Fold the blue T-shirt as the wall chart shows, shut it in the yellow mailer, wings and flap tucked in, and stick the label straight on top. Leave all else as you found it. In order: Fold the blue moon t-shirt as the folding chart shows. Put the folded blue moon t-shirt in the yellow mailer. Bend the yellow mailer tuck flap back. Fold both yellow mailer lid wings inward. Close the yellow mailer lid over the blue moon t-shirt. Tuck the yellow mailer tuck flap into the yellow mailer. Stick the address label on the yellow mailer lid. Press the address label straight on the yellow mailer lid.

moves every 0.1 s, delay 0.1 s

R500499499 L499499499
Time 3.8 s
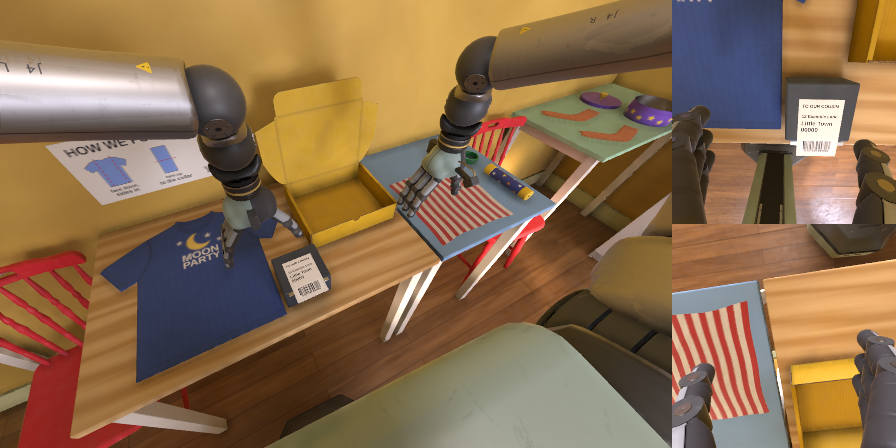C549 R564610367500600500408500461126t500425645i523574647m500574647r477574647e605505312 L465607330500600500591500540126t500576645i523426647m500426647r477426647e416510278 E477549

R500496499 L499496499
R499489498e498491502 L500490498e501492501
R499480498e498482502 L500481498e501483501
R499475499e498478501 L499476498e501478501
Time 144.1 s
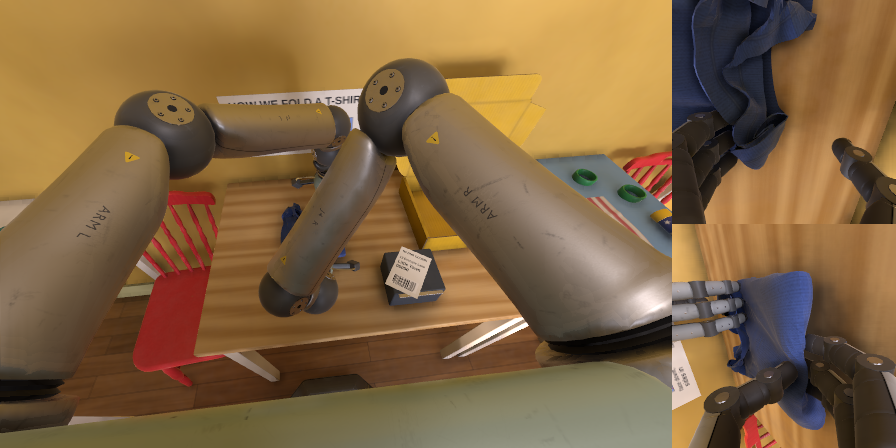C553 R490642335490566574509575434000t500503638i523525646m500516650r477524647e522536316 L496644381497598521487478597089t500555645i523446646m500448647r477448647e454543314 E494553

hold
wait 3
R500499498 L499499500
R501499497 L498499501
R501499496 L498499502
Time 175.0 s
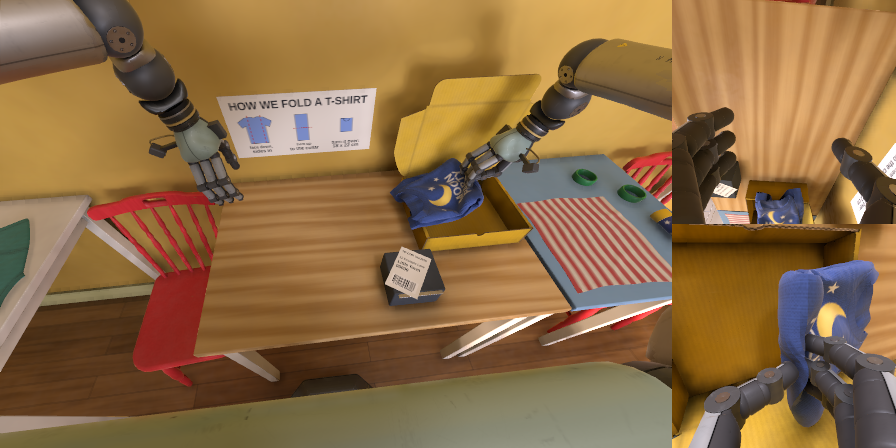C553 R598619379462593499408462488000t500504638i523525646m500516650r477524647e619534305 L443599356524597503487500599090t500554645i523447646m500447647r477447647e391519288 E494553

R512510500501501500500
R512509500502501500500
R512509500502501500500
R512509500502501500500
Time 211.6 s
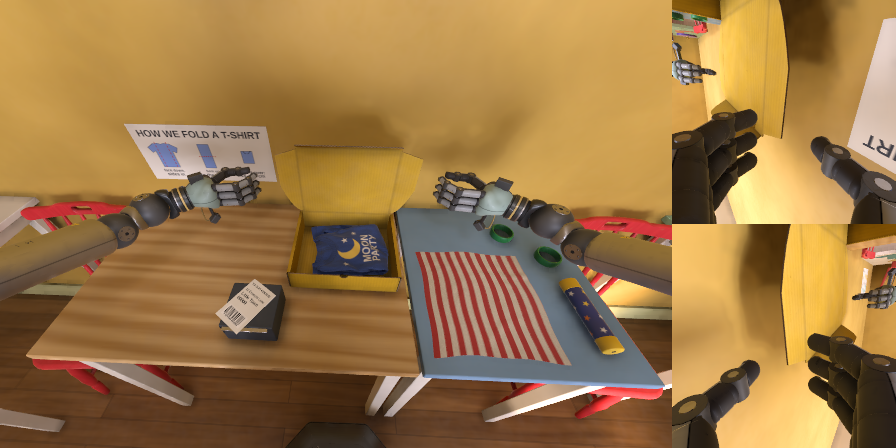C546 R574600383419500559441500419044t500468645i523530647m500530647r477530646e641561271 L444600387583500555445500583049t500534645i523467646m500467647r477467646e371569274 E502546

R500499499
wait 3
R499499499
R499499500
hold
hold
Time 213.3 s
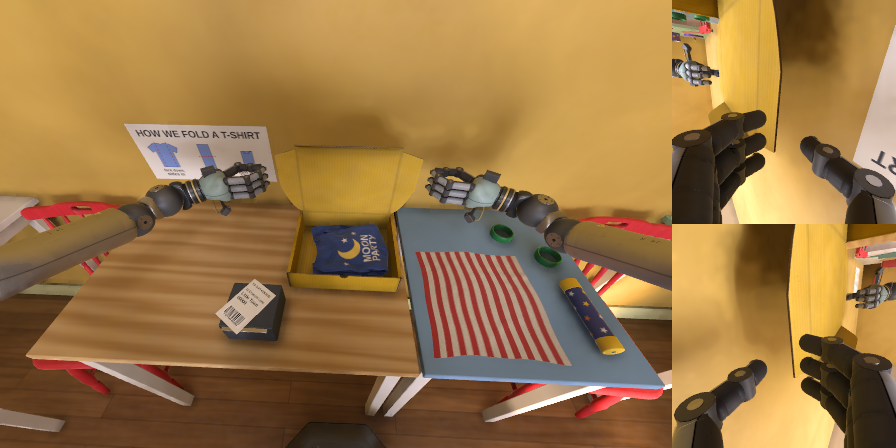C546 R568600390416500554446500416030t500475645i523523647m500523647r477523647e634564280 L451600395586500550450500586029t500523644i523476646m500477646r477477646e378572284 E502546

R485498503500497499500t500503499m500498499 L517500502500503500500t500485495i500507498m500508498r500507498
R484499501t500508498i500496499m500496499r500495499 L517499500500503500500t500500501i500502500m500501500r500501500
R485499500500498500500t500500501i500499500m500499500r500499500 L517499499t500496499i500503499m500504499r500503499
R485499499t500504499i500497499m500497499r500497499 L516499499500502500500t500506503i500498501m500497501r500498501
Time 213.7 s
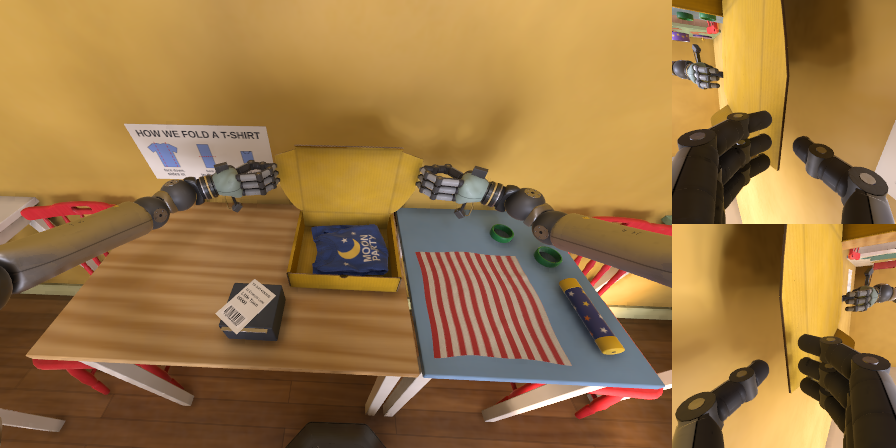C546 R562600392414500551449500414025t500478644i523521646m500520646r477521646e632564283 L457601396588500547453500588017t500516642i523481645m500482646r477481645e381573287 E502546

R489499499500499500500t500497501i500501500m500502500r500501500 L512499498m500498501
R493499499m500502501 L507498498
Rt500498501m500502501 L504499498
hold
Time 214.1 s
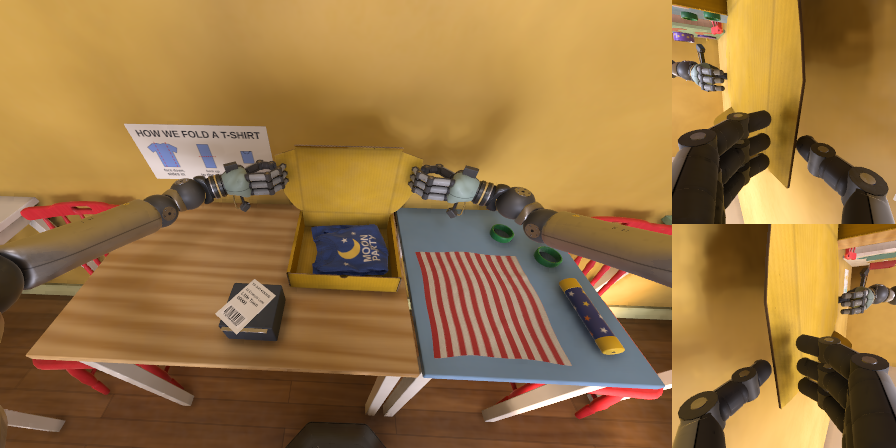C546 R557600392413500549451500413024t500479644i523520646m500520646r477520646e631564285 L463601396589500545455500589024t500521645i523479646m500479647r477480646e383573289 E502546

R500499498 Lt500501500
hold
Rt500501500i500500501m500498500r500499500 Lt500498500i500501500m500502500r500501500
R500499499t500505500i500496501m500495500r500496501 Lt500495500i500504500m500505500r500504500
Rm500495500 Lm500505500
Rt500505500i500495500m500495500r500496500 Lt500495500i500504500m500505500r500504500
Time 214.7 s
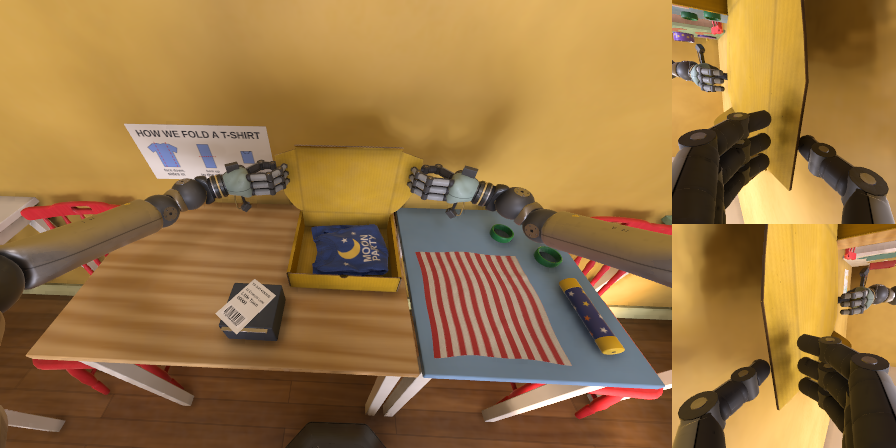C546 R557600392413500549451500413023t500478645i523521647m500520647r477520646e631564285 L463601396589500545455500589022t500521645i523480646m500481647r477480646e383574289 E502546

Rt500505500i500494500m500495500r500494500 Lt500495500i500504500m500505500r500504500
Rt500505500i500494500m500495500r500494500 Lt500495500i500504500m500505500r500504500
Rt500505500i500494500m500495500r500495500 Lt500495500i500504500m500505500r500504500
Rt500505500i500494500m500495500r500494500 Lt500495500i500504500m500506500r500504500
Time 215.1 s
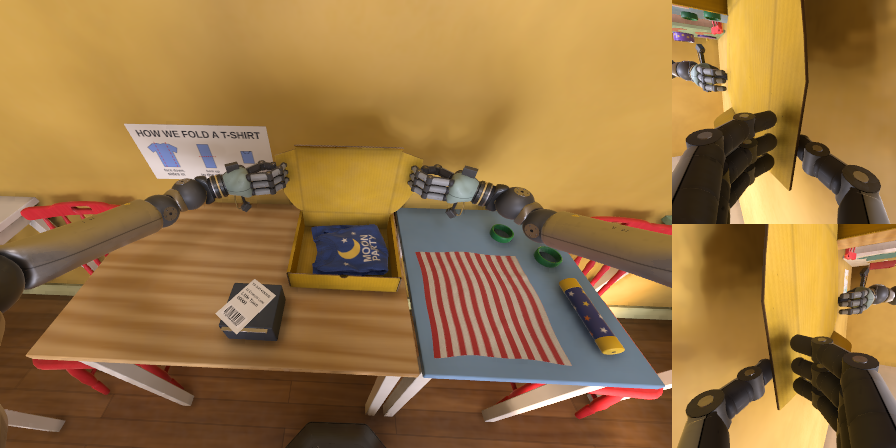C546 R557600392413500549451500413011t500485645i523513647m500513647r477513647e631564285 L463601396589500545455500589009t500515645i523485646m500487647r477486646e383574289 E502546

Rt500505500i500494500m500495500r500494500 Lt500495500i500504500m500506500r500504500
Rt500503500i500494500m500495500r500494500 Lt500495500i500504501m500506500r500504501
Rt500499500m500494500r500499500 Lt500500499i500504500m500500499r500504500
Rt500507497i500497498m500497499r500496498 Lt500500499i500505500m500500499r500505500
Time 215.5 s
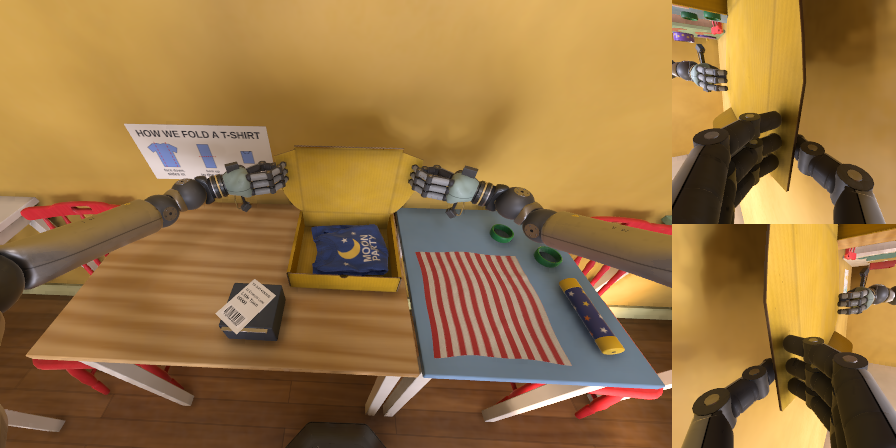C546 R557600392413500549451500413004t500487646i523508647m500509647r477509648e631564285 L463601396589500545455500589003t500512646i523489647m500491648r477489647e383574289 E502546

Rt500514493i500495496m500496497r500494496 Li500506500r500501500
Rt500519491i500493496m500494496r500491496 Lt500491497i500502499m500506498r500503499
Rm500493496 Lt500484494i500504497m500509497r500505497
Ri500492497 Lt500480491i500507496m500511496r500508496
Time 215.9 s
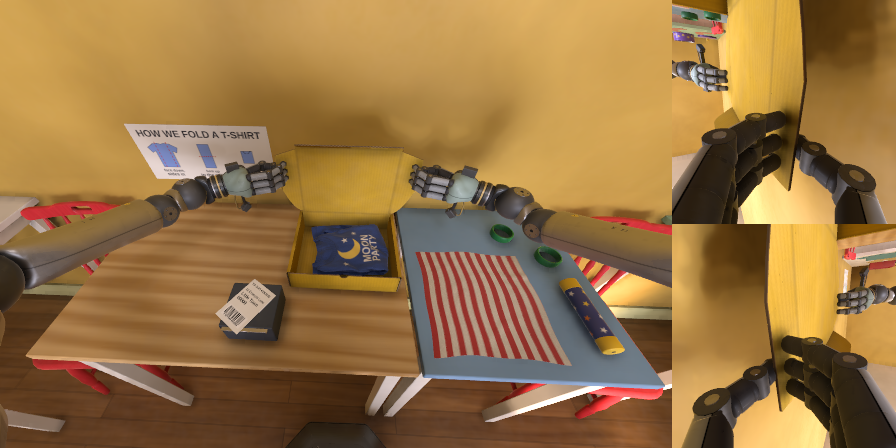C546 R557600392413500549451500413000t500489644i523507646m500507646r477508646e631564285 L463601396589500545455500589002t500512645i523492647m500492646r477491647e383574289 E502546

Li500508496r500508496
hold
Lt500484492
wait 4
L499498499
hold
hold
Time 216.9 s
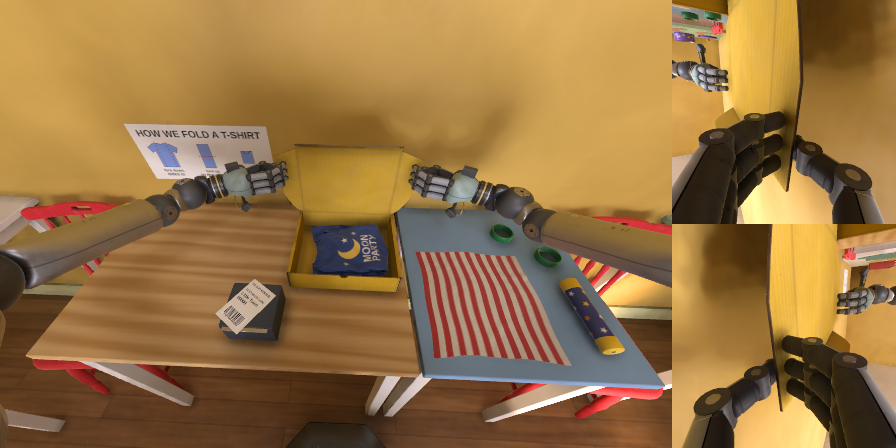C546 R557600392413500549451500413000t500490644i523507646m500507646r477507647e631564285 L463601396589500545455500589000t500510645i523492646m500492647r477492646e383574289 E502546

R500499498500502500500 L499499498500498500500
R500499496500504500500 L499499496500496500500
R500499494501507500500e505494495 L499499494500493500500
R499499493501510500500 L500498493500490500500
R498498493500513500500 L501498493501487500500m500511495
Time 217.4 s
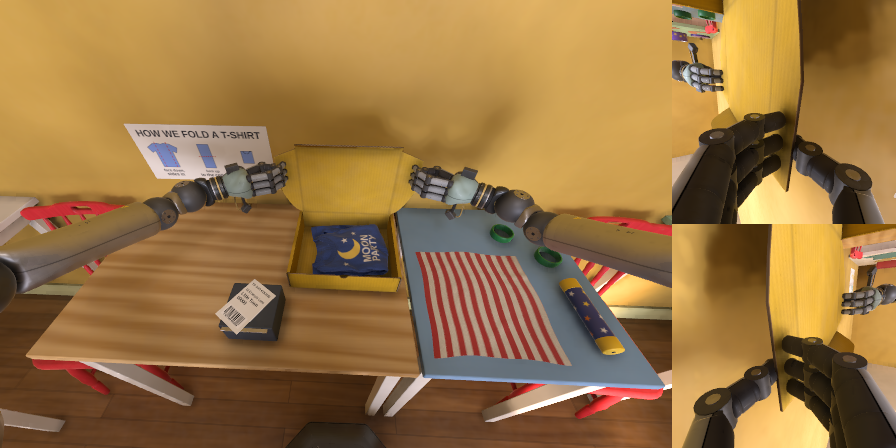C546 R556600391416500554446500416000t500490644i523507646m500507646r477508647e633563283 L463601395587500550450500587000t500510645i523492646m500492647r477492646e381573286 E502546

R497498492500515501500 L502499492501485500500e491499489
R496499490500517501500 L503499490500483500500
R496499490500517500500 L504499490499483500500
R495499491500515500500 L504499490500485500500
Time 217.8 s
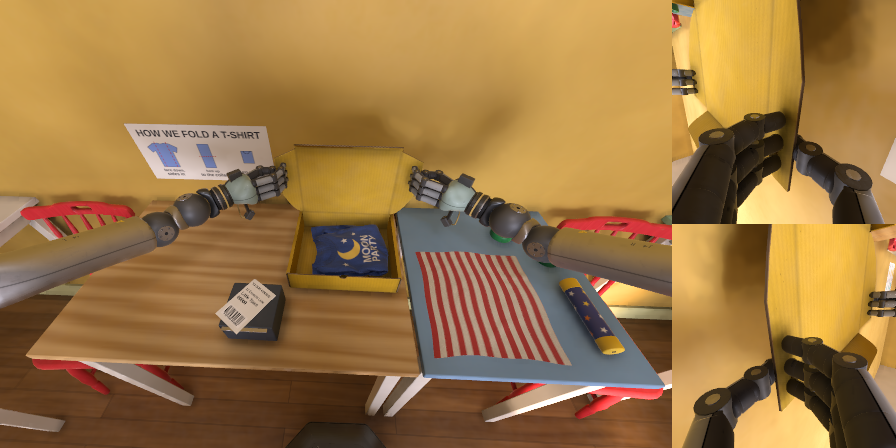C546 R556600388432500573427500432000t500489645i523507646m500507646r477508647e637561276 L464600392572500569431500572000t500510645i523492646m500492646r477492646e375573280 E502546

R494499492500513500500 L505499491500487500500
R494499493500512500500 L506500492500488500500
R494498493500510500500 L506499492500489499500
R492499493500510500500 L507499493500490499500
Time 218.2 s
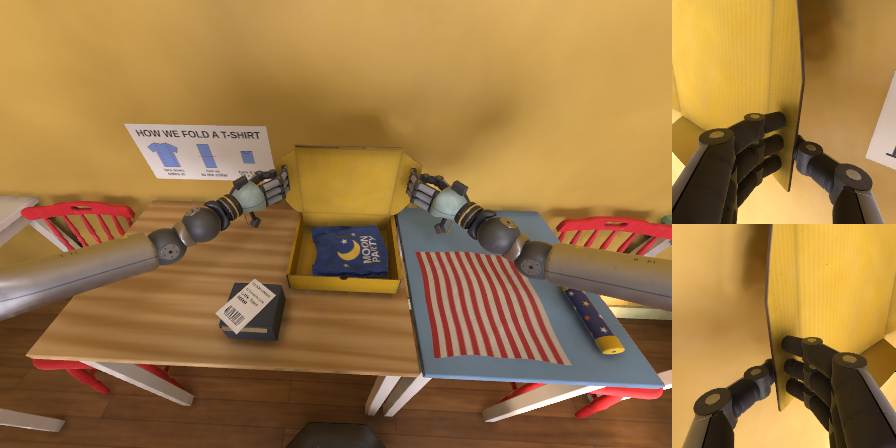C546 R554600386445500584416500445000t500489645i523507646m500507646r477507646e638562275 L465601390559500581419500559000t500510645i523493646m500493646r477492646e375574278 E502546

R491499493500510500500 L509499493500491500500
R491499494500509501500 L509498494501491500500
R490498495501509501500e491505513 L510498494501491500500
R491498496501508500500 L509499495500492500500
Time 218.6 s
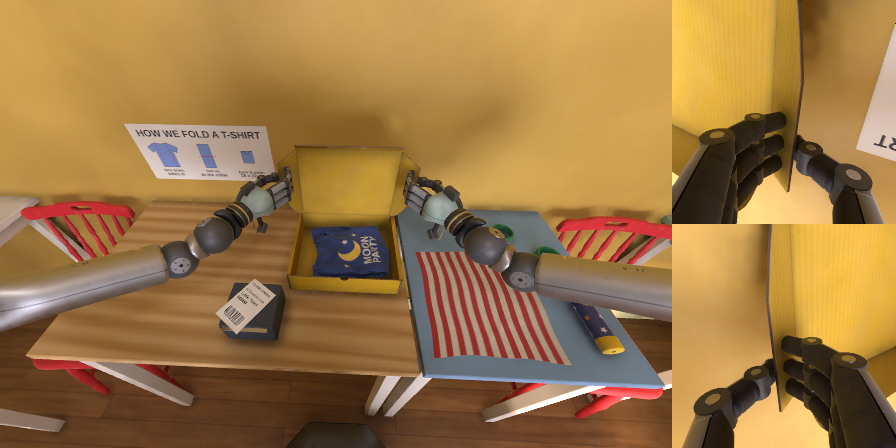C546 R552600383460500592408500460000t500489644i523506646m500507646r477507646e636565278 L467601387545500589411500545000t500510645i523493646m500493646r477493646e377579280 E502546

R492498498500506500500 L507498496500494500500
R493498498500504500500 L507498497500496500500
R495499498501502500500
L504499498501499500500
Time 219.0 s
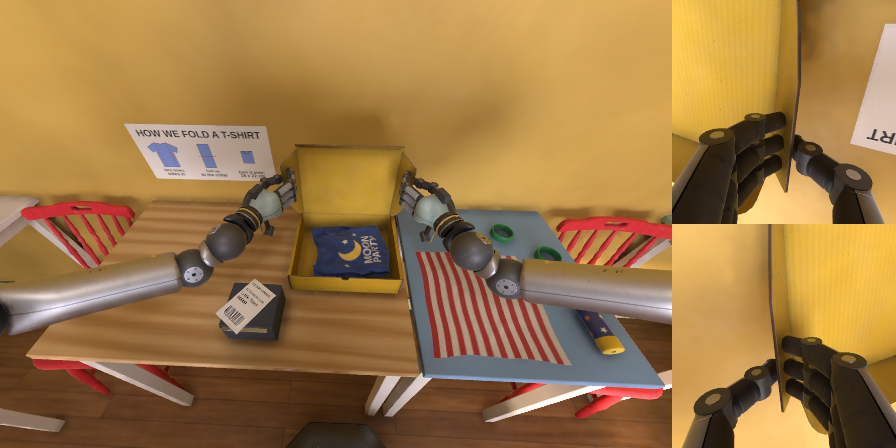C546 R550600382468501595405500468000t500490644i523506646m500507646r477506646e634567280 L469601386537501593407500537000t500510645i523493646m500493646r477493646e379581281 E502546

hold
hold
hold
R496499499500501500500 L504498499500500499500r500506498
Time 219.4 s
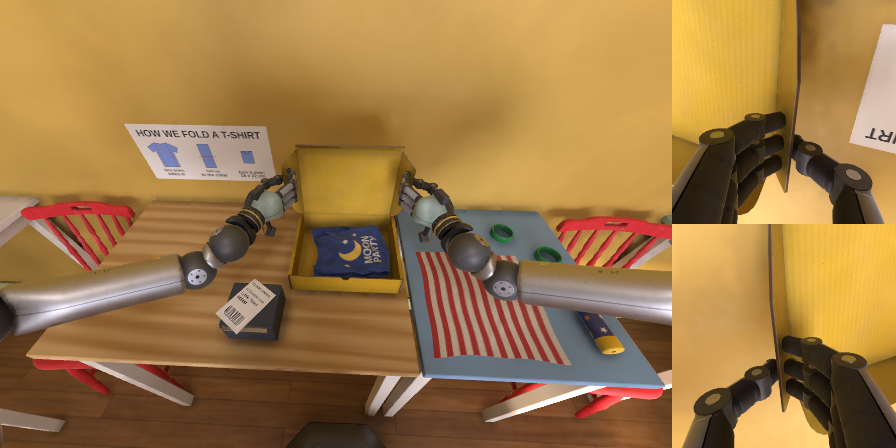C546 R550600382468500595405500468000t500490644i523506646m500507646r477507646e634567281 L469601386536500593407500536000t500510645i523493646m500493646r477493646e380582281 E502546

R495498498500502500500 L506498498500498499500
R492498498501504500500 L509498497501496500500
R490498498501506501500 L511498497501495500500e513508511
R488498498501507501500 L512498497501494500500
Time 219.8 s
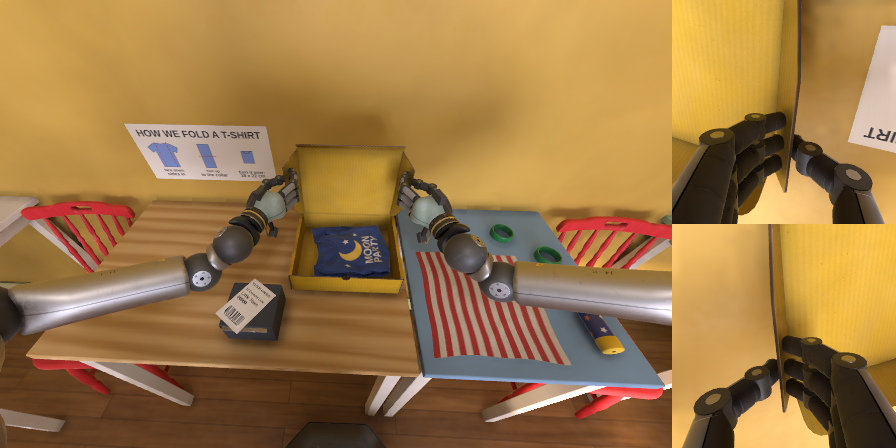C546 R549600382472501596404500472000t500490644i523506646m500507646r477506646e632568282 L470601386532500595405500532000t500509645i523493646m500493646r477493646e381584282 E502546

R488499499501507500500 L512498497501493500500
R487499499501507500500 L513499498500493500500
R488499500500507500500 L513498499500493500500
R488499501500507500500 L512498500501493500500
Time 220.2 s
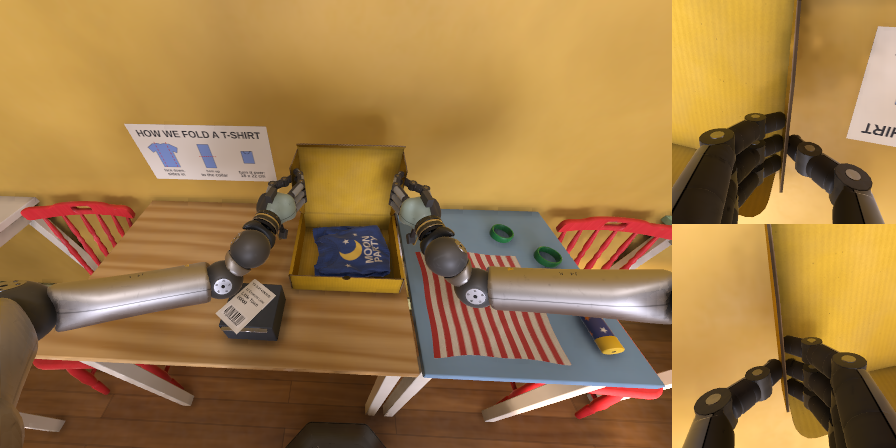C546 R545600381483500599401500483000t500491643i523506646m500507646r477507647e626574288 L474601385522500598402500522000t500509644i523493646m500493646r477493646e388589287 E502546

R489499501501507500500t500513494i500491496m500493497r500492496 L511499500501493500500
R491499501501505500500 L509499500500495500500t500486494m500511495
R493500500500503500500 L507498500500497500500
L505498500
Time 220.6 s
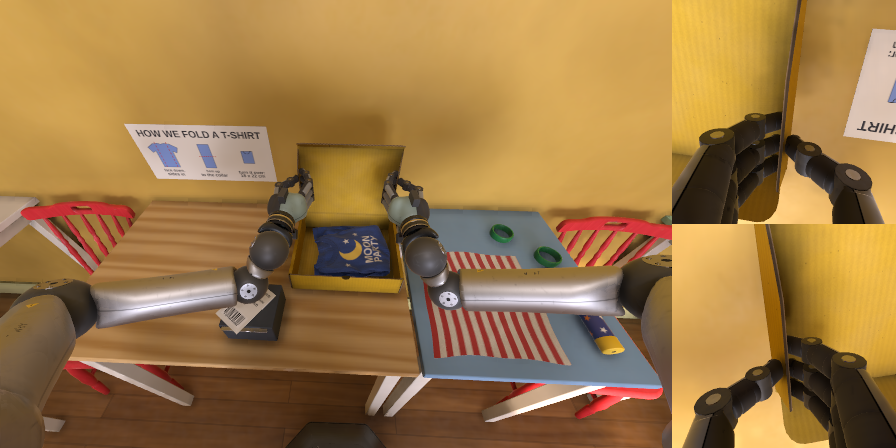C546 R541600382493501600400500493000t500491643i523506646m500507646r477507647e617579294 L478601385512501599401500512000t500508644i523493646m500493646r477493646e398595292 E502546

L504498500501500500500
hold
hold
R498499500501499500500t500509496i500493497m500494497r500494497 L502498499t500490496i500506498m500509496r500505498
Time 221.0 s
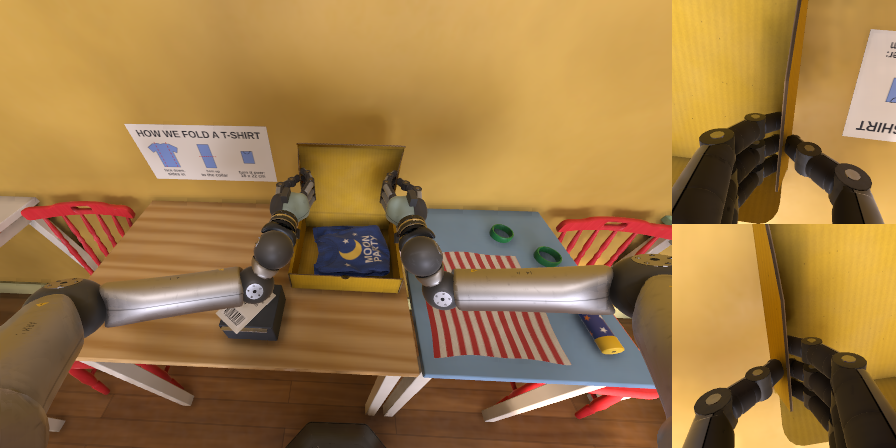C546 R541600382494501600400500494000t500492643i523507646m500507646r477507647e616580295 L478601386510501599401500510000t500508644i523493646m500493646r477492646e399595292 E502546

R499499500501498500500t500503499i500498499m500498499r500498499 L501498500501502500500t500497499i500502499m500503499r500502499
R501499500501497500500t500499500i500501500m500501500r500501500 L499498500501503500500t500501500i500499500m500499500r500499500
R503499500501496500500 L497498499501504500500
R505499500501496500500t500499500i500501500m500501500r500501500 L495498500501505500500i500499500m500499500r500499500
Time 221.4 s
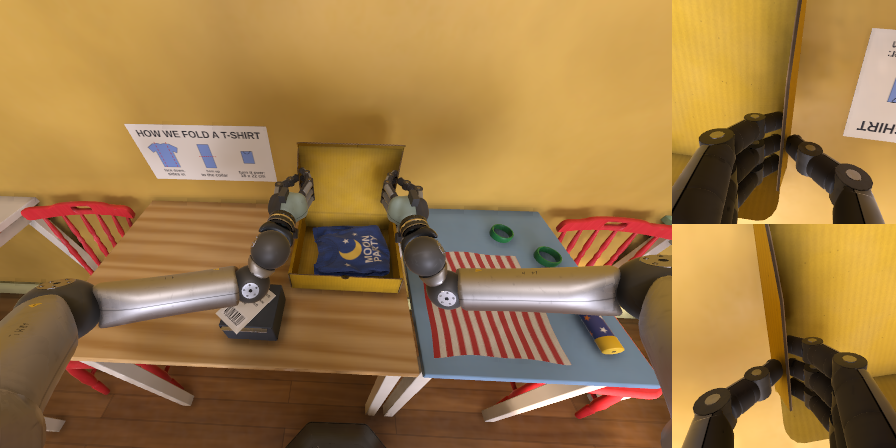C546 R542600382492500600400500492000t500490643i523508647m500508646r477508647e618579294 L477601386513500599401500513000t500510645i523492646m500492647r477492647e397594291 E502546

R506499499500495500500i500501500m500501500r500501500 L493498500500505500500t500500499i500498500m500499500r500498500
R507499499500494500500t500498500i500503500m500503500r500503500 L493499500500506500500t500502499i500496500m500497500r500496500
R508499499500493500500t500492500i500509500m500508500r500508500e516486489 L493499499500507500500t500507499i500493500m500492500r500493500
R508498498500493500500t500486501i500512500m500511501r500511500e515485489 L492499499500507501500t500512500i500490500m500489500r500490500
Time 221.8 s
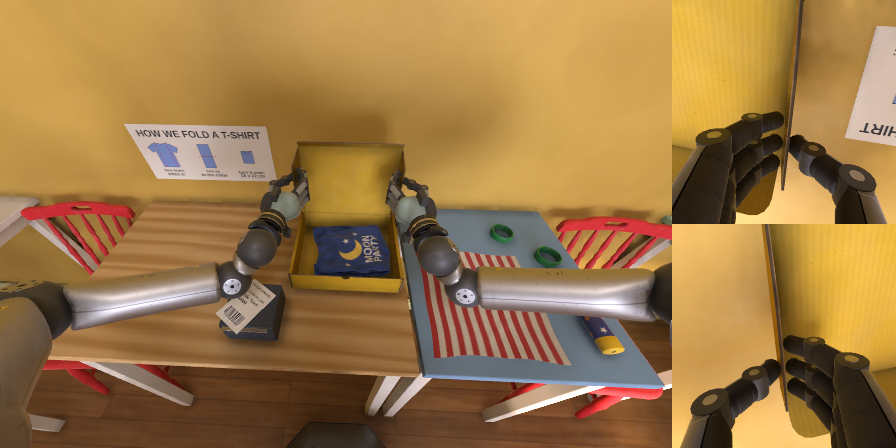C546 R545600382484500599401500484004t500488644i523509647m500510646r477510647e624575290 L475601386521500598402500521004t500513644i523490646m500490647r477489647e390590288 E502546

R508498498500493500500t500481500i500513500m500513500r500513500 L492499499500507500500t500516499i500488500m500487500r500488500
R507499499500493500500t500479500i500513500m500513500r500513500 L492499499500507500500t500518499i500487500m500487500r500488500
R508500498500492500500t500486500r500510500 L492499498500507500500t500513500i500490501m500490500r500490500
R508499496501492500500t500496500i500506500m500506500 L492499496500508500500t500505501
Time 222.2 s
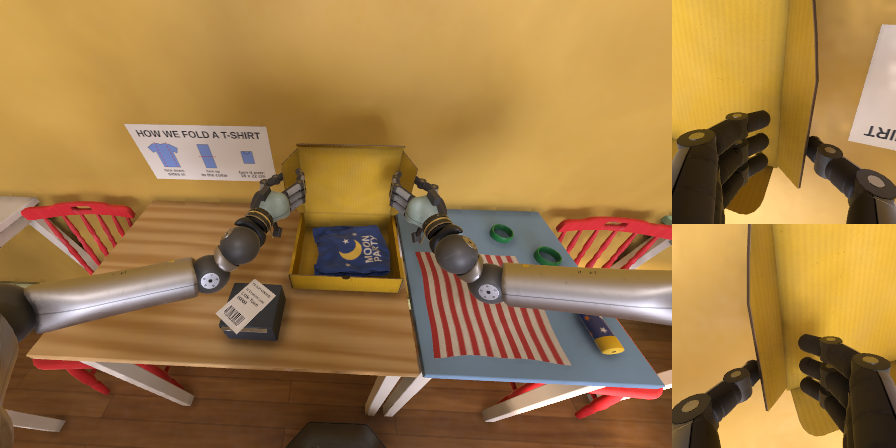C546 R548600382472500596404500472041t500467644i523525647m500525646r477525647e632569283 L471601386532500595405500532038t500531644i523475646m500475647r477475647e382584283 E502546

R508499493500492500500t500503501 L492499494500509500500t500499501i500497500
R507499490500491499500 L492500491500509500500
R506498488500490500500t500504500 L492500488500510500500
R507499489500489500500 L491499489501510500500
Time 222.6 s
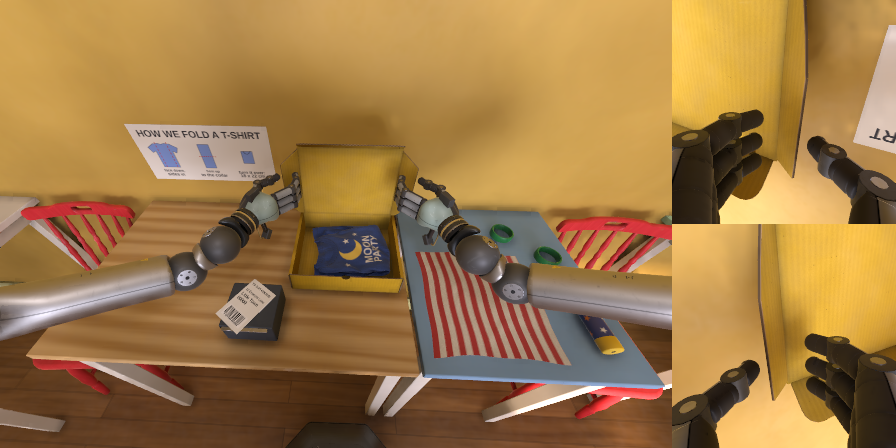C546 R551600378460500592408500460041t500469645i523528647m500528646r477528647e638565275 L468601382545500589411500545040t500530645i523472646m500472647r477472647e375579277 E502546

R508499491500489500500 L491498492501511500500
R511499495500488500500t500501500 L490499497500512500500
R513499498501487500500 L488500500500512500500
R517500500501487499500 L484500502500514501500
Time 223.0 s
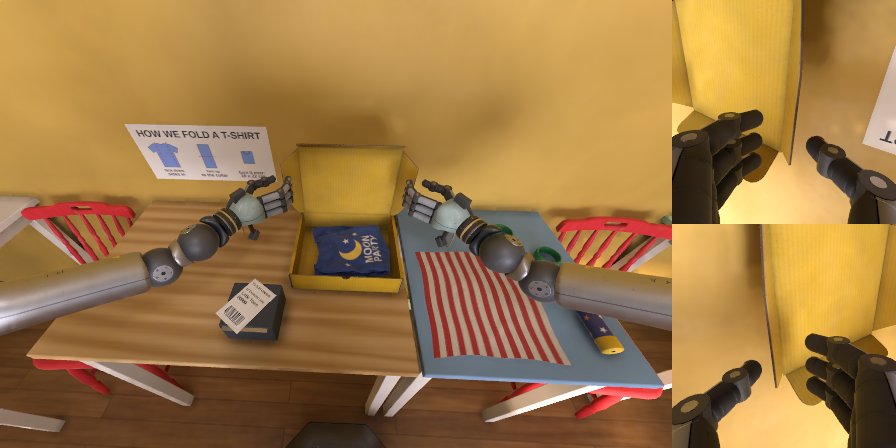C546 R555600376446500584416499446040t500470645i523528647m500528646r477528647e641563270 L464601380558500582418500558040t500530645i523472646m500472647r477472647e372575273 E502546

R518499501500486499500 L482499504500515501500e496488499
R518498502500485500500e501492500 L482499504500515500500
R516499504500484500500e498495506 L484499505500516500500
R512500505500484500500e495500511 L488499505500516500500
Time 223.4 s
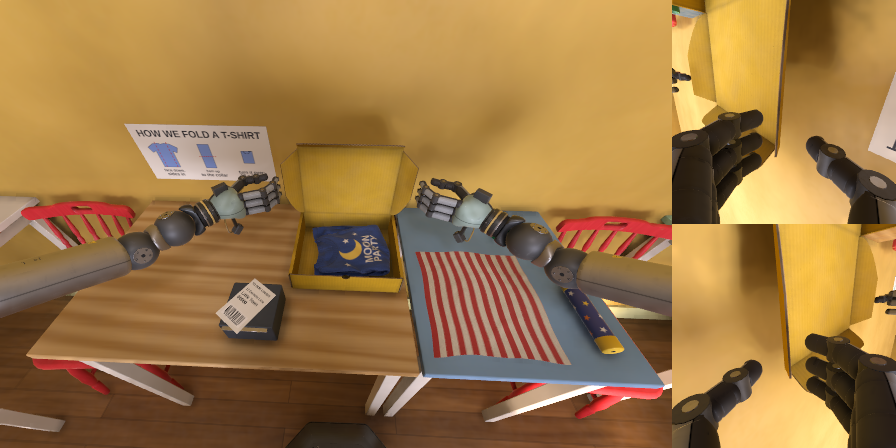C546 R562600377429500571429500429040t500470645i523528647m500528646r477528647e643560267 L457601382574500567433500574040t500530645i523472646m500472647r477472647e370570271 E502546

R507500506500484500500e492502517 L492499506500515500500
R503499508500485500500 L496499508501515500500
R502499511500485500500 L498499510501515500500
R502499514500485500500 L499499513500515500500
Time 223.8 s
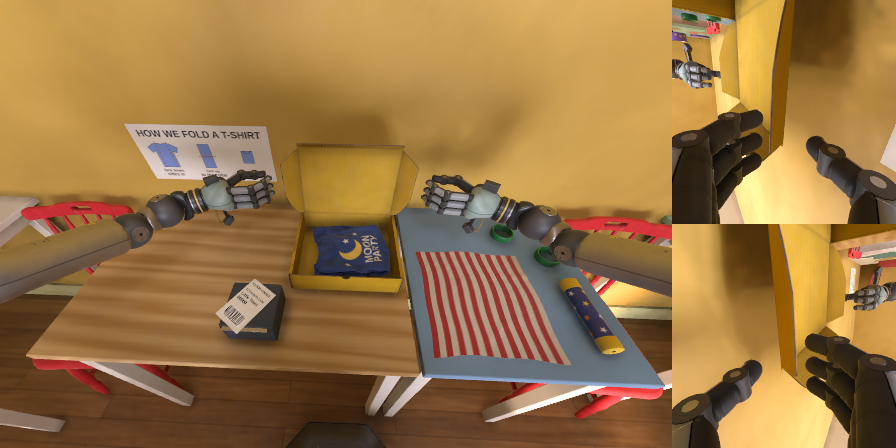C546 R565600380415500552448499415040t500470645i523528647m500528646r477528647e640560273 L454600385588500548452500588040t500530645i523472646m500472647r477472647e373570277 E502546

R501500515500486499500 L500500515500514500500
R501499514501488499500 L500499514500512501500
R501499511501490500500 L501498512500510501500
R500499507500493500500 L501498509500507500500
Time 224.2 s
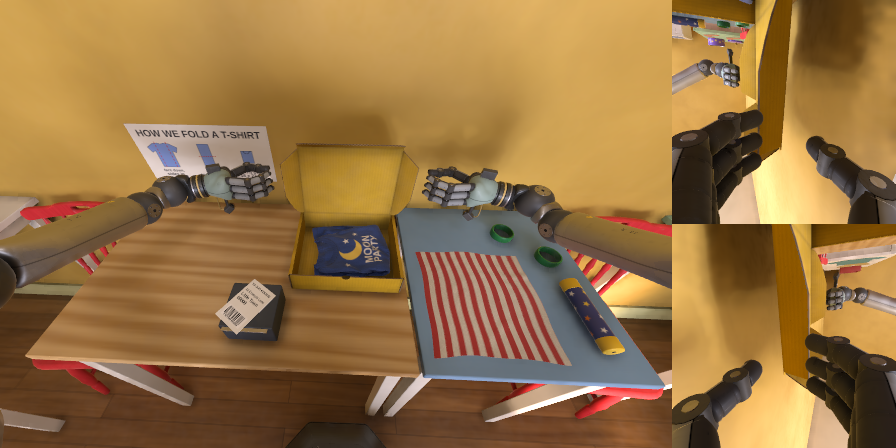C546 R565600386406500534466500406040t500470645i523528647m500528646r477528647e631566284 L454601391596500529471500596040t500530645i523472646m500472647r477472647e382572288 E502546

R500499505500496500500 L501498505500504500500
R500498502500498500500 L500498501500502500500
L500499499
hold
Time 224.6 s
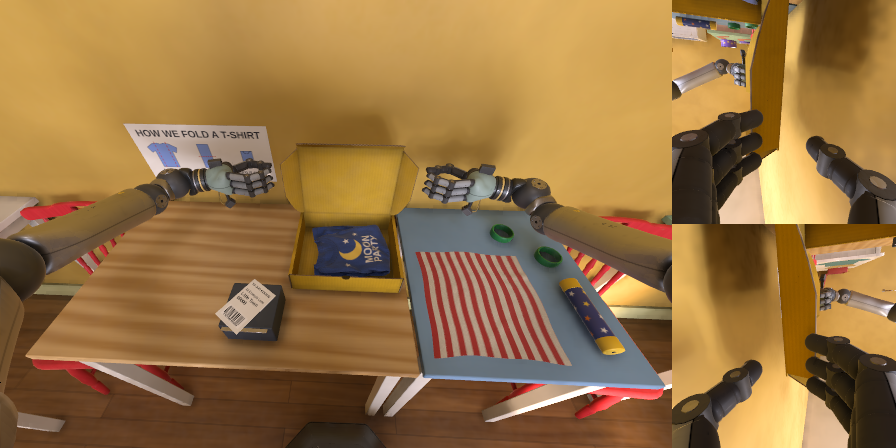C546 R565600389404500528472500404040t500470645i523528647m500528646r477528647e626570289 L454600393597500524476500597040t500530645i523472646m500472647r477472647e387573294 E502546

hold
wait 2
R498500500 L502499500
R495500503 L505499502501501500500
R492500506500499500500 L509499504
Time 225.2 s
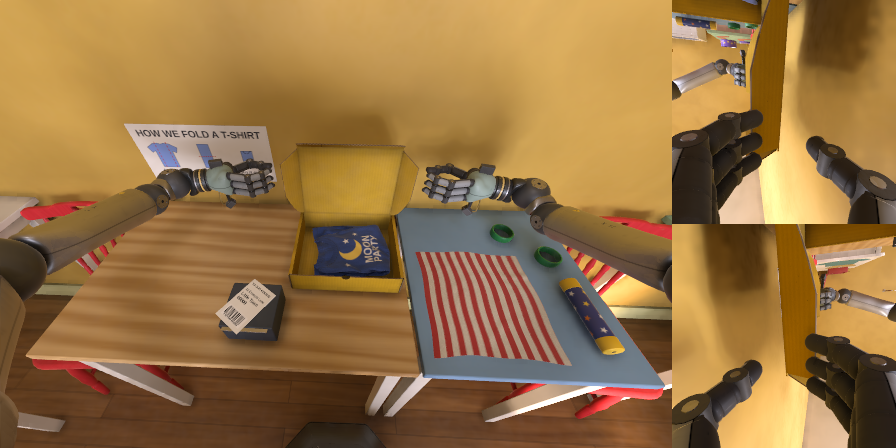C546 R565600389404500528472500404040t500470645i523528647m500528646r477528647e626570289 L455601394597500524476500597040t500530645i523472646m500472647r477472647e387573294 E502546

R490501507 L512499505500501500500
R489501507500498500500 L514500504
R489500506 L513500502500502500500
R490499503500498500500 L511499500500502500500
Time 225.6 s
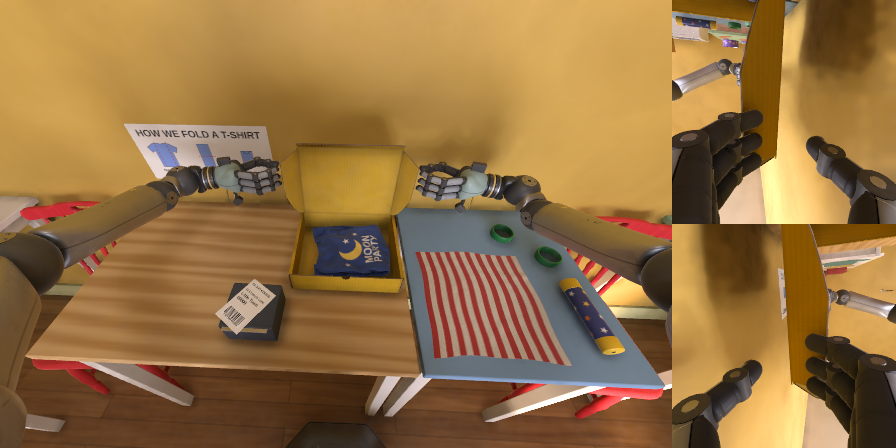C546 R561601392404500526474500404040t500470645i523528647m500528646r477528647e621572293 L459601396598500522478500598040t500530645i523472646m500472647r477472647e391574297 E502546

R491499500501498500500 L509498498500502500500
R493499496501498500500 L508499495500502500500
R493499494500498500500 L507499494500502500500
R493498494500498500500 L506499494500502500500
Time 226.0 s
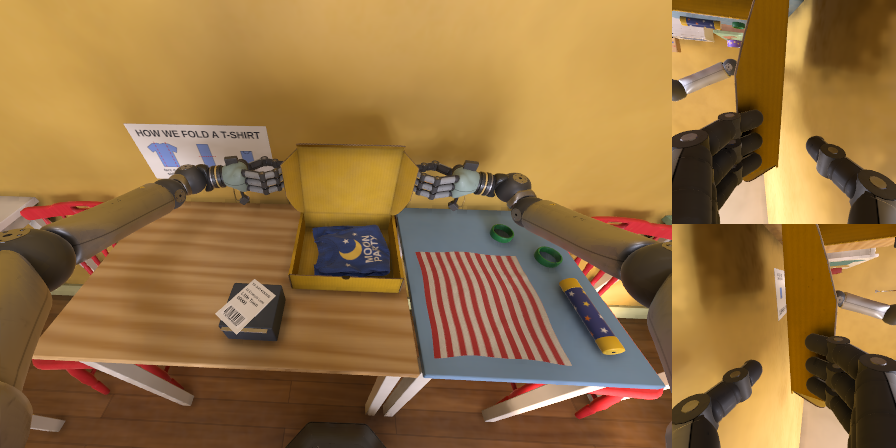C546 R557601393403500523477500403040t500470645i523528647m500528646r477528647e618574295 L464601396598500519481500598040t500530645i523472646m500472647r477472647e394574299 E502546

R493498495500498500500 L506498494500502500500
R493499496501498500500 L507499495501503500500
R492499495501497500500 L507499495
R492499495501497500500 L507499495502502500500i500499501
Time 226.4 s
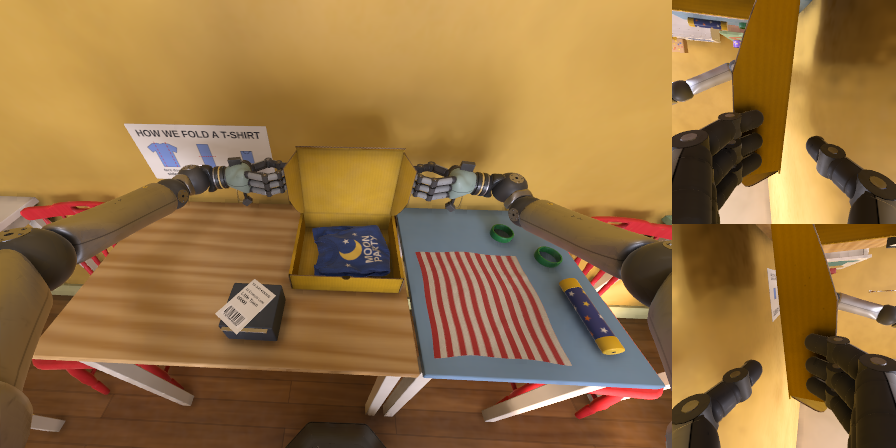C546 R555601391402500520480500402040t500470645i523528647m500528646r477528647e618573295 L466601394599500515485500599040t500530645i523473646m500472646r477472647e394574300 E502546

R493499495502498500500 L507499494503503500500
R493499494504497500500i500501500 L507499494503503500500
R493500493504497499500 L507500493503503500500
R493500494504497499500 L506500493504503500500
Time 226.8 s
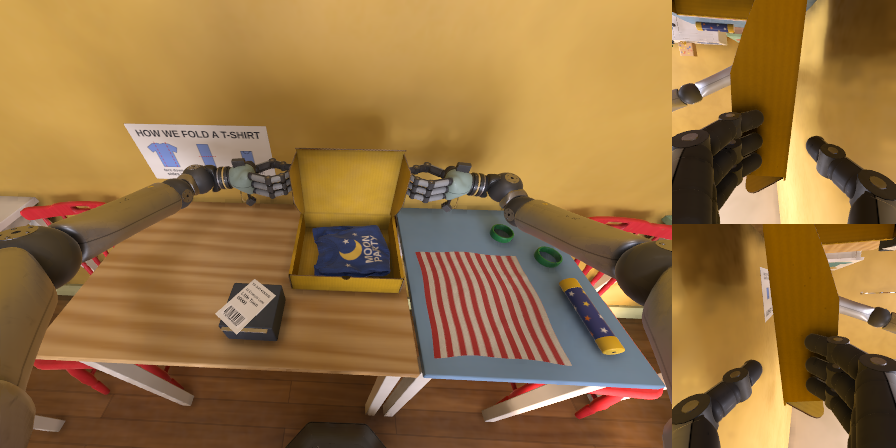C546 R552601389401499516484504401040t500470645i523528646m500528646r477527647e617574296 L469601392599500511489496599040t500530645i523473647m500472646r477472646e395574300 E502546

R494500494504497500500r500501500 L505500493505503500500
R495500495503498500500 L504500494504502500500i500498500
R496500496502499500500 L504500496502502500500
hold
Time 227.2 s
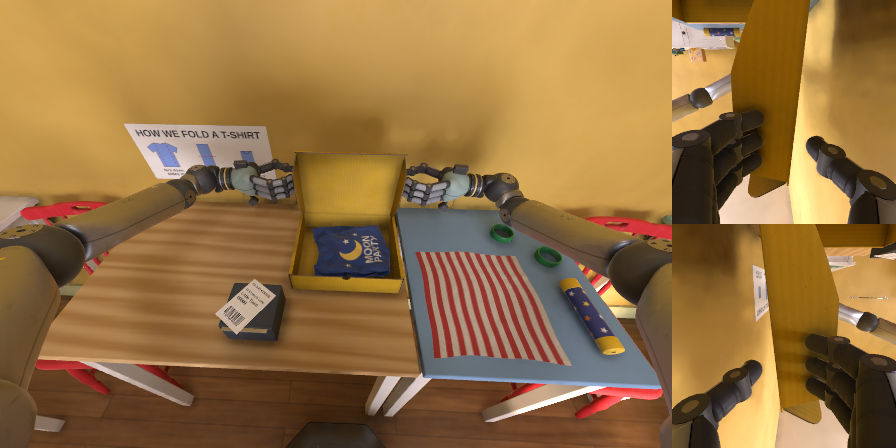C546 R550602387401499512488509401040t500470645i523528646m500528646r477527646e616574297 L471601390600499507493490599040t500530645i523473647m500472646r477472646e396574301 E502546

R499499498501500500500 L502499498i500497501
hold
Rr500502500
Rm500501501
R499499498i500501501
R498499497501499500500 L501499497501500499500
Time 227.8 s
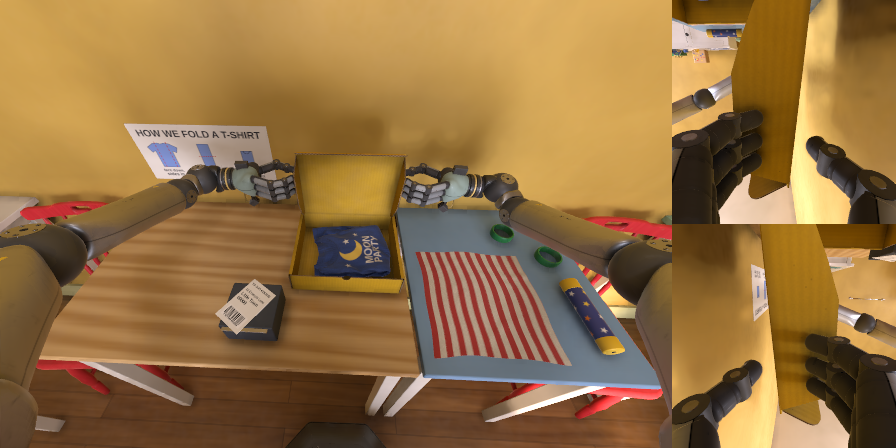C546 R549602387401499511489510401039t500470645i523528646m500528646r477528646e616575297 L471601389600499506494490599040t500530645i523472647m500472646r477472646e397574301 E502546

R498500496502499500500r500499500 L502500496502500499500
R496500494504498500500m500502500 L503500494504501500500
R496501492505498499500 L503501492505502500500
R495501491506497499500 L504501491506503500500
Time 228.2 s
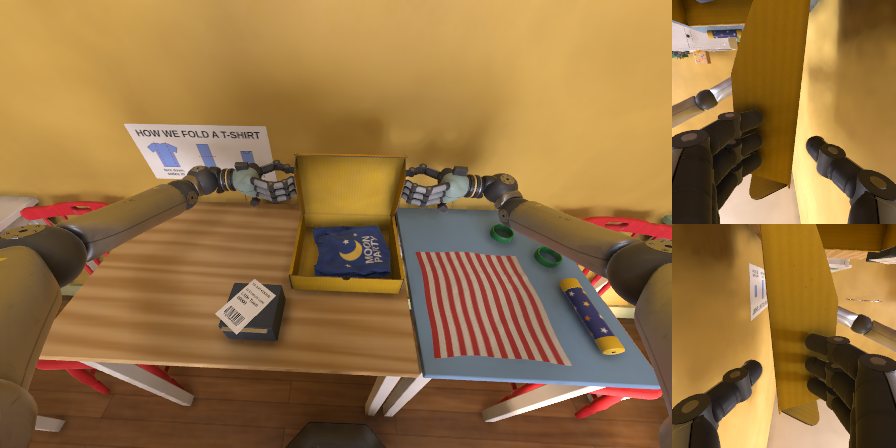C546 R549602386400499509491514401039t500470645i523528647m500527647r477528646e615575297 L472602388600499505495486599040t500530645i523472647m500472646r477472646e396574301 E502546

R495502490507497499500 L504502489507504500500
R495503488509496499500 L504503487509504500500
R496503487510495499500m500499500 L503504486510505501500
R496504485511494498500 L502505485511505501500
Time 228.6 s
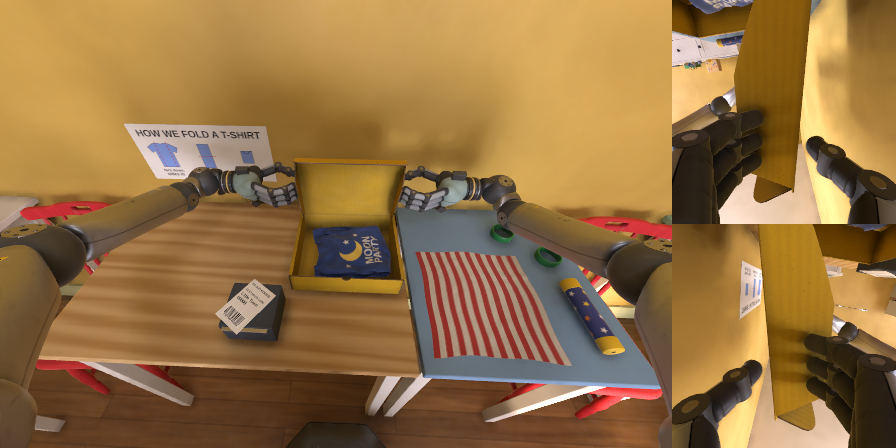C546 R548603381400500503497526403041t500470645i523527647m500529647r477528646e615575297 L473603383600500498502474597040t500530645i523472647m500472646r477472646e396573301 E502546

R497505484512494498500i500502500 L502505485512505501500
R497506484512494497500i500503500 L502507484512506501500
R496507484512494497500 L502507484512506502500
R496507485512494497500 L502508485512506502500
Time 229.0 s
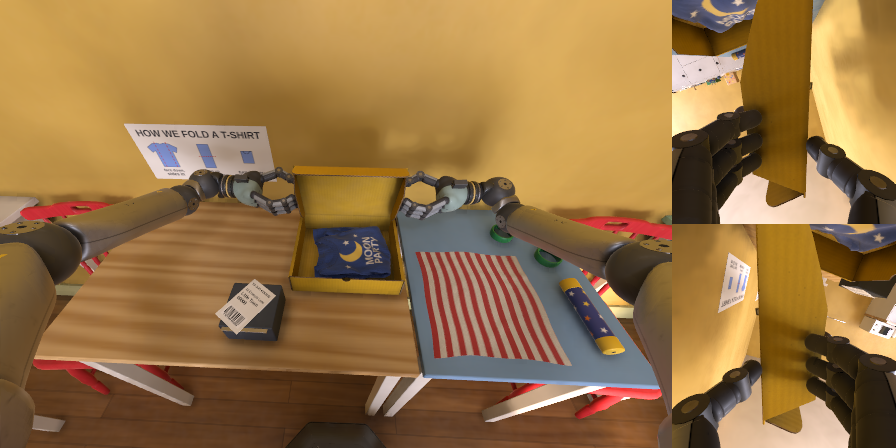C546 R547606376400503496505540409040t500470645i523528647m500528647r477528646e615575297 L473605378600503491509460591040t500530645i523471647m500472646r477472646e396572301 E502546

R496508485512495497500 L502508485513506502500i500499500
R496509485513495496500i500500501 L502509485513505503500t500499500
R496509486513495496500i500499500 L502509485512505503500
R496509487512495496500e493498506 L502510486512505503500i500501500
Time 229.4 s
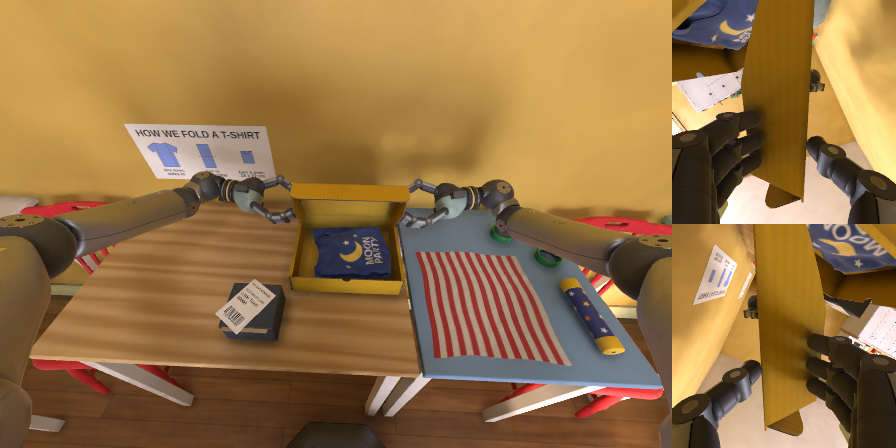C546 R546610370401510489514556418040t500470645i523530647m500528647r477528646e615572298 L474609372598510484518444581040t500530645i523470647m500472646r477472646e395569302 E502546

R496510487512495496500i500498499 L503510487513505503500
R496510487512495495500t500501500 L502511488512505503500
R496510487512495495500i500498500 L502511488512504504500
R496511488512496495500i500499500 L503512488513504504500i500502500
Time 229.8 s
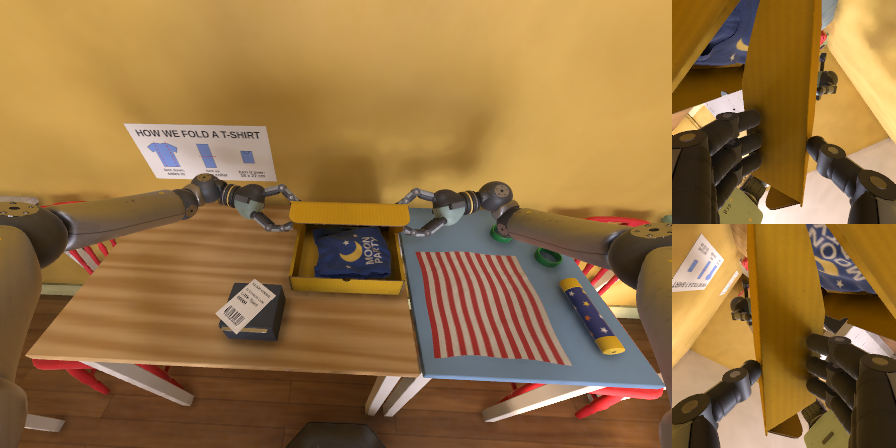C546 R545614365403518484524568431041t500470645i523528646m500528647r477528646e614568300 L474614367596518479527432568040t500530645i523470647m500472646r477472646e395564303 E502546

R496511489512496495500e495483506 L502512489512504504500
R496511490511496496500e500482503 L502511490511503504500t500498500
R496510491510497496500e504480499 L502511491511503504500
R497509493509498496500e506482496 L502510492510503504500i500503499
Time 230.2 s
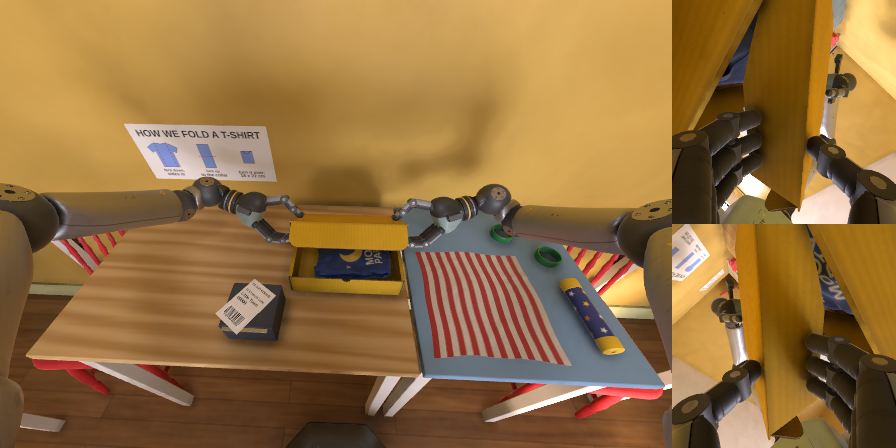C546 R544621360406529483534578447041t500470645i523528646m500528647r477528646e614557302 L475621362593529479536422551040t500530645i523471647m500472647r477472647e396556304 E502546

R498508493508498496500e507485495 L502509493508502503500
R498506494507498496500t500501500e506488496 L502506495507502502500
R498505495505499497500e502492498 L502506496505502502500
R498504497504499498500e501497499 L502504496504501502500i500502500e500497500
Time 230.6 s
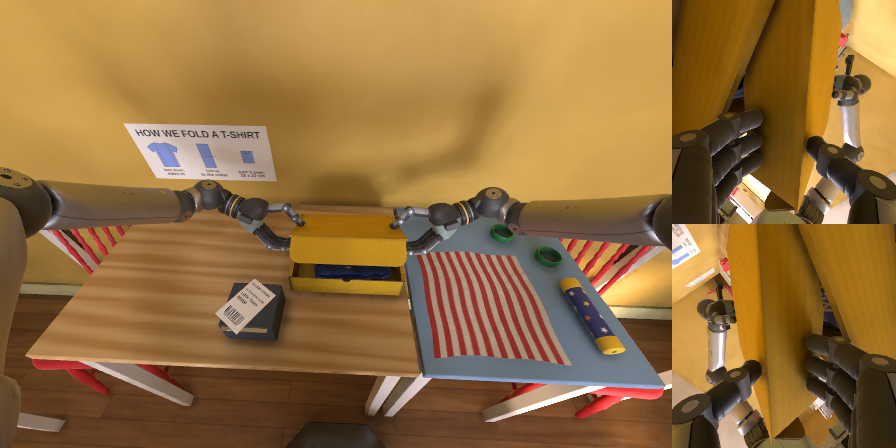C546 R544624358408536484539581457041t500470645i523529646m500528647r477528646e616551300 L475624360591535479541419541040t500530645i523472646m500472647r477472647e397551305 E502546

R498502497 L502503497503500501500
R498501498501500499500 Lt500499500
hold
R499499499t500501500i500498500
